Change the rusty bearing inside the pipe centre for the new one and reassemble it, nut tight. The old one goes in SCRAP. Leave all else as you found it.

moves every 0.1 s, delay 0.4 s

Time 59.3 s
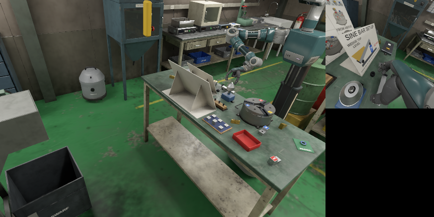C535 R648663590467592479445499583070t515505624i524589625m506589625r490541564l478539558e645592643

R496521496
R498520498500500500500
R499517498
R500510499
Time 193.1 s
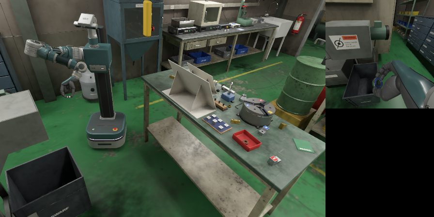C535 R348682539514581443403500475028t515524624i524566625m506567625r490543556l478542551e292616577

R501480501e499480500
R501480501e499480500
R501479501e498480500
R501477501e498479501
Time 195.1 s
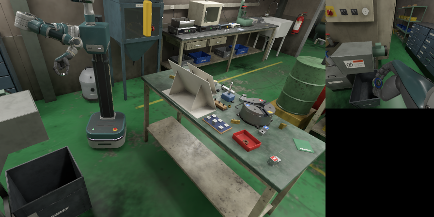C535 R348638539514581443403500476028t515524624i524566625m506567625r490543556l478542551e292573577

R501480502e498481500
R501479501e499480500
R501480501e499480500
R501482501e499481500
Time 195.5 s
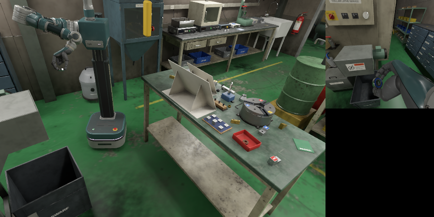C535 R348631539514581443403500476028t515524624i524566625m506567625r490543556l478542551e292565577

R502484501e499483499
R502487501e500486498
R501491502e499491499
R501494502e498495500
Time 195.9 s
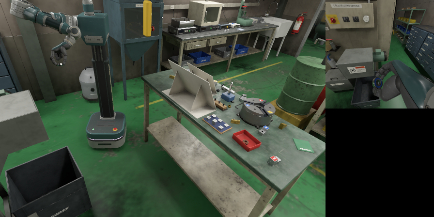C535 R348623539514581443403500476028t515524624i524566625m506567625r490543556l478542551e292557577

hold
R501498501
hold
hold
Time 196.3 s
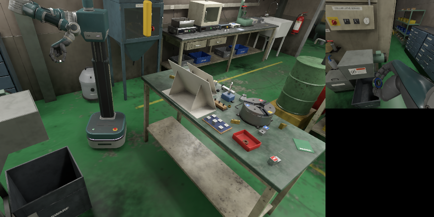C535 R348619539514581443403500476028t515524624i524566625m506567625r490543556l478542551e292552576

B498499500
B489495499
B476490498
B462484498
B452480497
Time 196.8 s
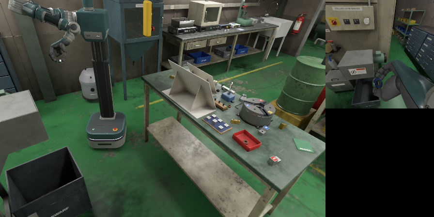C535 R348619539514581443403500476028t515524624i524566625m506567625r490543556l478542551e292552576

B446477496
B445476496
B448477497
B455481497
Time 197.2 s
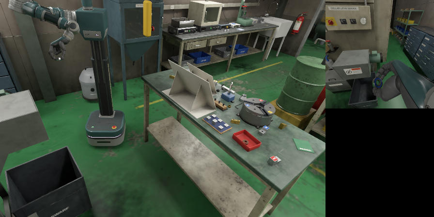C535 R341619553514581443403500476028t515524624i524566625m506567625r490543556l478542551e284552591

B466486498
B479491499
B492497499
B496501492
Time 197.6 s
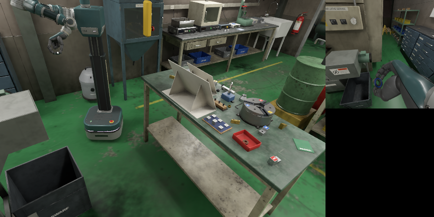C535 R328619575514581443403500477028t515524624i524566625m506567625r490543556l478542551e273552613

B491504481
B482506469
B473508457
B467510446
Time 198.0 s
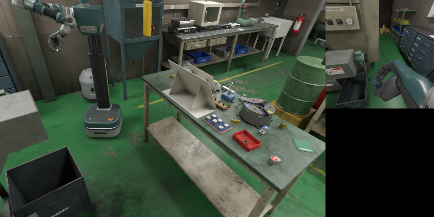C535 R325619581513581443402500478028t515524624i524566625m506567625r490543556l478542551e270552619

B462512437
B458515431
B456516426
B455517422
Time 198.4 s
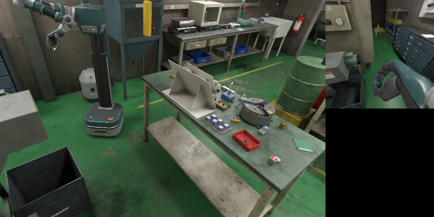C535 R311618598505581441400500492028t515524624i524566625m506567625r490543556l478542551e263552640

B455517421
B455516423
B457515427
B460514432
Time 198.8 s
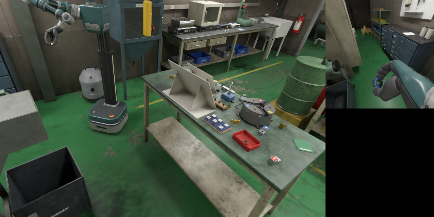C535 R297619623493581442401500511028t515524624i524566625m506567625r490543556l478542551e258552677

B464513438
B469511447
B475509458
B482506470
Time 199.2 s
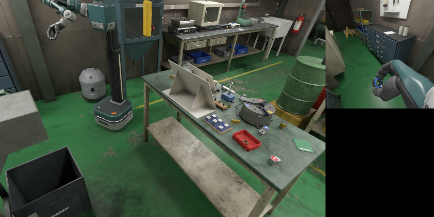C535 R287619655481581444406500533028t515524624i524566625m506567625r490543556l478542551e261552716

B490503482
B496501494
B496501500
B492503501
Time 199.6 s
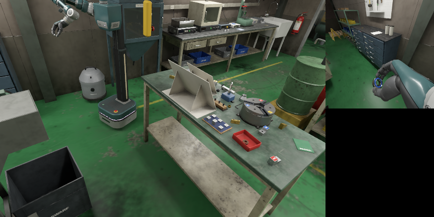C535 R285619674473581447411500545028t515524624i524566625m506567625r490543556l478542551e267552739

B486505500
B480508500
B474511501
B469513501
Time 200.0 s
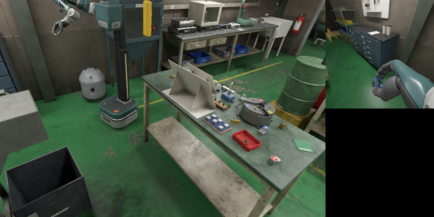C535 R285619676473581448411500546028t515524624i524566625m506567625r490543556l478542551e269552741

B464514501
B460516502
B456518502
B452520502
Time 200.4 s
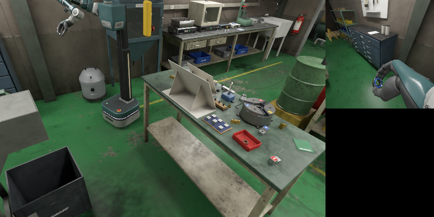C535 R296619682473581448411500546028t515524624i524566625m506567625r490543556l478542551e278552746

B448521502
B444522502
B441524502
B439525502
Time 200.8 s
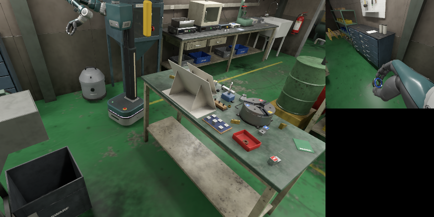C535 R316619692473581448411500545028t515524624i524566625m506567625r490543556l478542551e296552756

B436526502
B434527503
B432528503
B431528503
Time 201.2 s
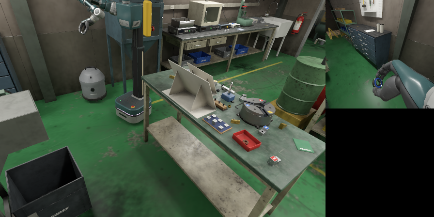C535 R337619704474581447411500545028t515524624i524566625m506567625r490543556l478542551e319552769

B430528502
B430528502
B430528503
B431528503
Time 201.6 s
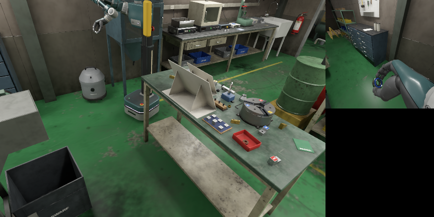C535 R365619719474581447410500544028t515524624i524566625m506567625r490543556l478542551e346552783

B432528503
Rt502516496 B433527502
B435526503
B437526503
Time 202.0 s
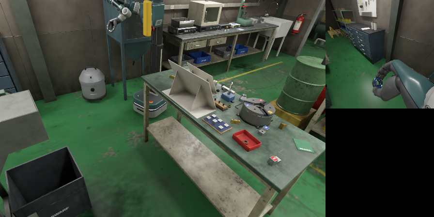C535 R393619735475581447410500543028t515524624i524566625m506567625r490543556l478542551e373552799

B439525502
B442524502
B446522502
B450520502
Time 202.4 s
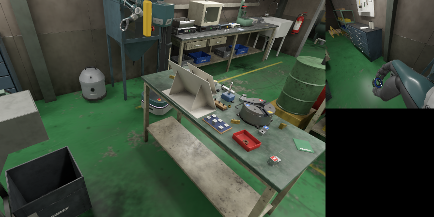C535 R422619751475581447409500543028t516524624i524566625m506567625r490543556l478542551e399552814

B454519502
B458517502
B462515501
B467513501
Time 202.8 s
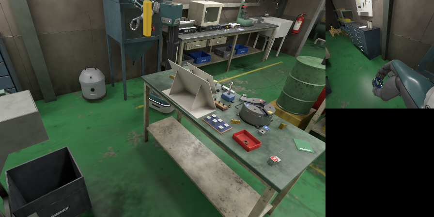C535 R442619762475581447409500542028t516524624i524566625m506567625r490543556l478542551e421552827

B472512501
B477510501
B482507501
B488505501
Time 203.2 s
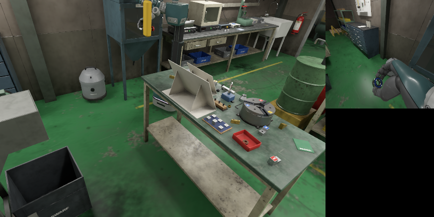C535 R457619772475581447409500542028t516524624i524566625m506567625r490543556l478542551e436552836

B493503500
B497503500
B498507500
B496517500
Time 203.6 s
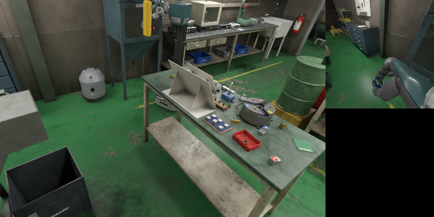C535 R465619776476581446409500541028t516524624i524566625m506567625r490543556l478542551e444552840

B493528499
B489537499
B487545500
B485552500
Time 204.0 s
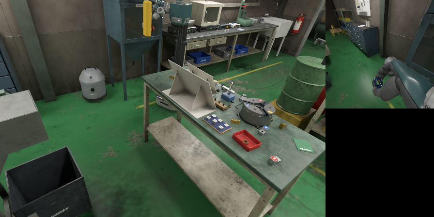C535 R468619775476581446409500542028t516524624i524566625m506567625r490543556l478542551e447552839

B484558499
B483562499
B482565499
B482566499
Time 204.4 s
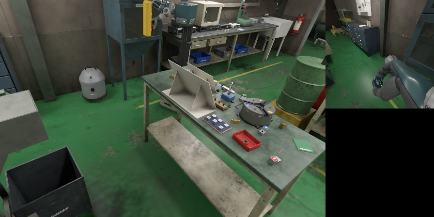C535 R486618769476581446409500541028t516524624i524566625m506567625r490543556l478542551e465552832

B482566499
B482565499
B482563499
B484559499
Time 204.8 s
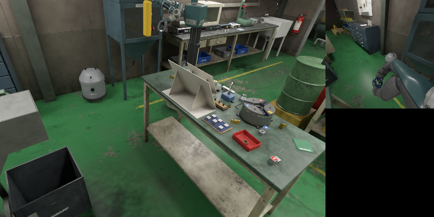C535 R516619758475581447409500542028t516524624i524566625m506567625r490543556l478542551e492552824

B485553500
B487546500
B489538500
B492530499
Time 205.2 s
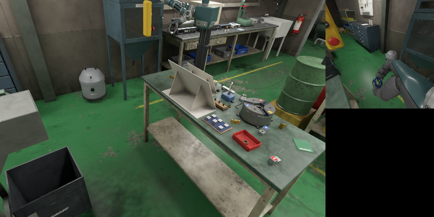C535 R538619750475581447409500542028t516524624i524566625m506567625r490543556l478542551e518552815

B495521499
B497511500
hold
hold
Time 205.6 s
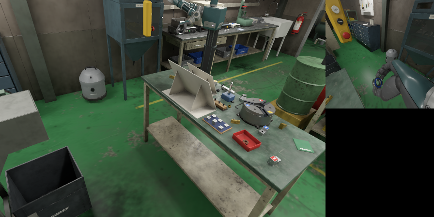C535 R555619744475581447409500542028t516524624i524566625m506567625r490543556l478542551e534552809

hold
hold
R504499499
hold
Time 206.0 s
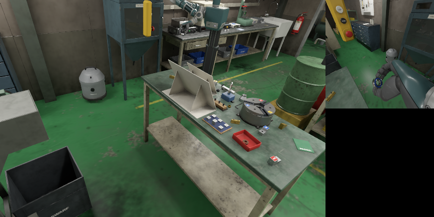C535 R557619743475581447409500542028t516524624i524566625m506567625r490543556l478542551e537552808

hold
hold
hold
B500501500
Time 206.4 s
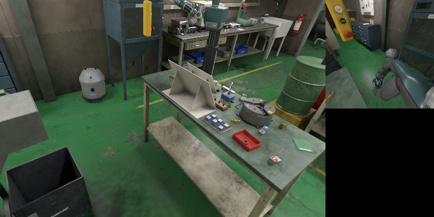C535 R557619743475581447409500542028t516524624i524566625m506567625r490543556l478542551e537552807

B501504499
B502508498
B504514496
B505519495
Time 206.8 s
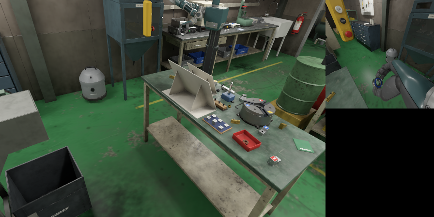C535 R557619743475581447409500542028t516524624i524566625m506567625r490543556l478542551e537552807

B507523494
B508527493
B509531492
B510536491
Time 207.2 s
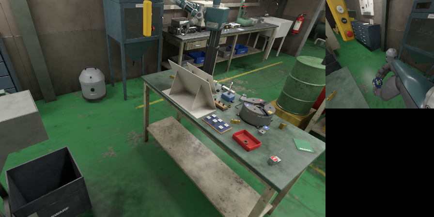C535 R561619739475581447410500543028t516524624i524566625m506567625r490543556l478542551e541552804

B511539490
B512543489
B513547488
B514551487
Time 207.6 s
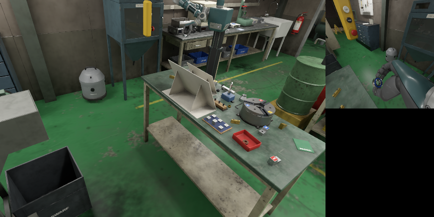C535 R567619730473581448411500546028t516524624i524566625m506567625r490543556l478542551e548552796

B515554485
B516557485
B517560484
B518562484
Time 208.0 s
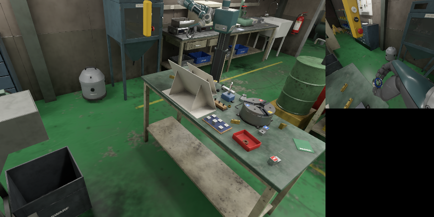C535 R576619718472581449412500548028t516524624i524566625m506567625r490543556l478542551e560552783

B518564483
B519567483
B520569482
B520570481
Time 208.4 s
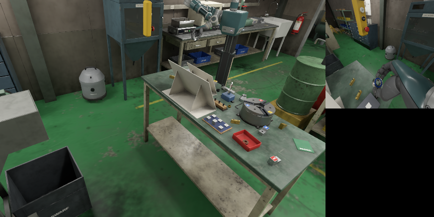C535 R587619701469581450415500552028t516524624i524566625m506567625r490543556l478542551e574552767

B520571481
B521572481
B521573481
B521574481
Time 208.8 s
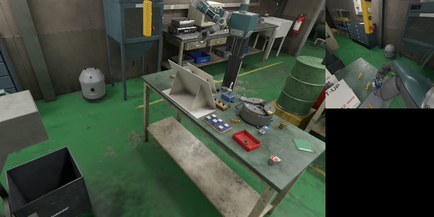C535 R599619681467581452418500557028t516524624i524566625m506567625r490543556l478542551e590552747

B521574481
B521573481
Rt500516496i498493498 B521573481
B521572481
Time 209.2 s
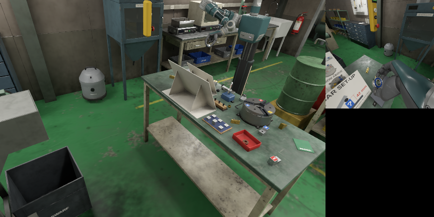C535 R610619658464581454421500561028t516524624i524566625m506567625r490543556l478542551e605552726

B521571481
B520569482
B519568482
B519566483
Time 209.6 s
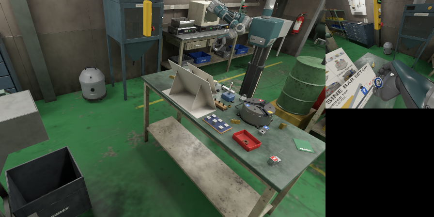C535 R620619635461581456425500566028t515524624i523566625m506567625r490543556l478542551e619552703

R502499500 B518564483
B518562484
B517559484
B516556485
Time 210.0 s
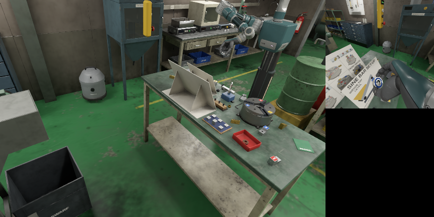C535 R628619613459581458428500570028t515524624i523566625m506567625r490543556l478542551e631552681

B515553486
B514550487
B513546488
B511542489
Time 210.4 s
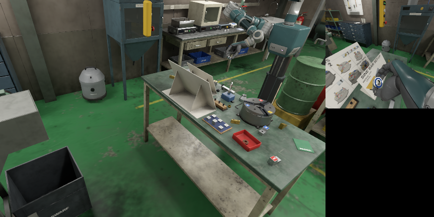C535 R635619593457581460432500573028t515524624i523566625m506567625r490543556l478542551e640552661

B510538490
B509534491
B509530492
B507526494
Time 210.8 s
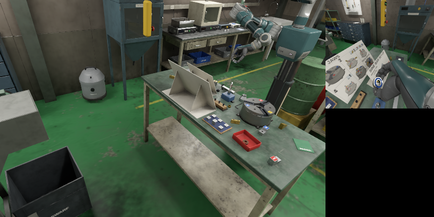C535 R639619576455581462435500576028t515524624i523566625m506567625r490543556l478542551e647552645

B506522495
B504517496
B504512496
B502507498
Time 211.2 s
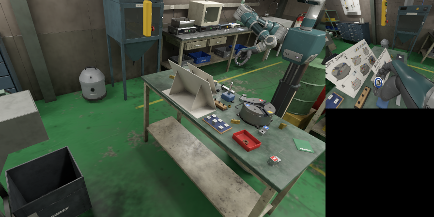C535 R641619567455581463436500577028t515524624i523566625m506567625r490543556l478542551e651552635

Rt502516496
hold
hold
R501508504505497495500
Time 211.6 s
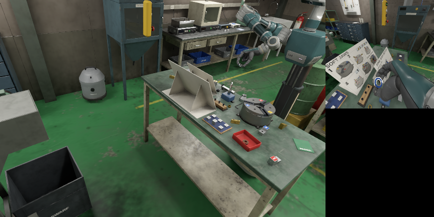C535 R643619563454581463437500578028t515524624i523566625m506567625r490543556l478542551e653552630

R500519509510494490500
R498530515516490484500
R498538519520487480500
R498543522522486478500
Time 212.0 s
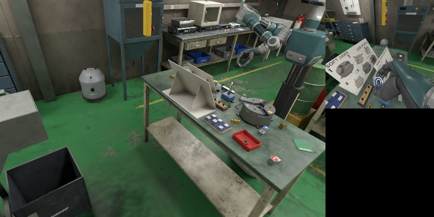C535 R643620564457583464436500577028t515524624i523566625m506567625r490543556l478542551e653552631

R499544521522487479500i499494498
R500540514515491486500t502518495i499493498
R501534507508495493500t502520495i499492498m500491497
R502528503t502521494i499490498m500490496e496512493
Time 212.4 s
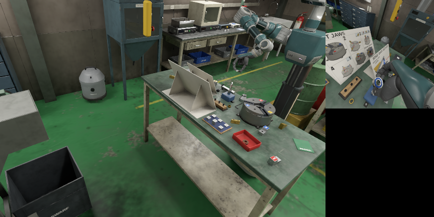C535 R642636572486598485423498564028t515524624i523566625m506567625r490543556l478542551e651558636

R502522501t502518495i499492498m500491497
R502512499t502516496m500492497
R501504499t501515496i499493498
hold
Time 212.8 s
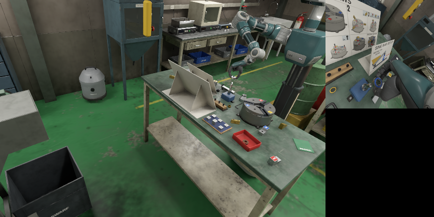C535 R642653577500600500418500557027t515525624i524566626m506567625r490543556l478542551e649565633

hold
hold
hold
hold
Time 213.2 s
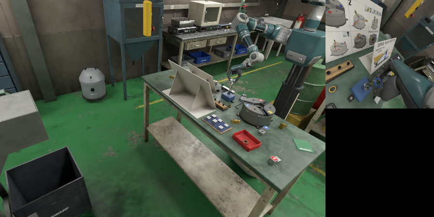C535 R642655577500600500418500557028t515524624i524566626m506567625r490543556l478542551e648566632

R503499499
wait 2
R502499499
hold
R501499499t501517496
R500500499t501518495i499492498m500491497
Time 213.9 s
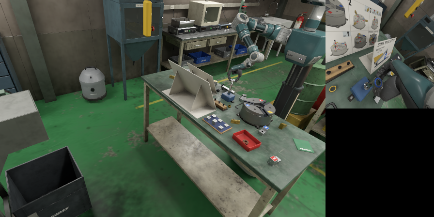C535 R642655577500600500418500557028t515524624i524566626m506567625r490543556l478542551e648566632

R499501499
R500503500
R501505500
R501506499
R501507499
R502507499
